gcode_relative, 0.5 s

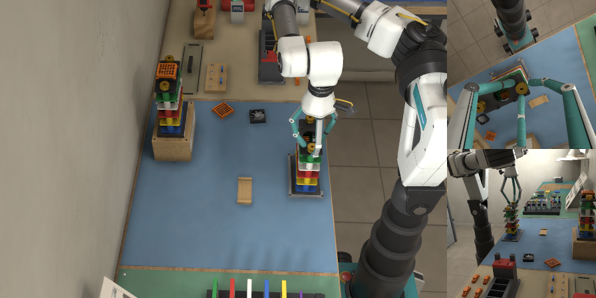R 269 -81 197, 0 0 -100, 84 55 0, 32, tips 0 -23 199, 20 11 199, -19 11 199. Base. Camera 435 868 1283, 5 -65 -76, -100 -4 -2

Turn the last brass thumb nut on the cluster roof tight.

G91 G1 X0.0 Y-0.6 Z0.1 A-0.2 B0.0 C31.0 S21.9
M100 (thumb) 0.0 6.2 0.0
M100 (index) -4.4 -1.9 0.0
M100 (middle) 4.1 -2.0 0.1
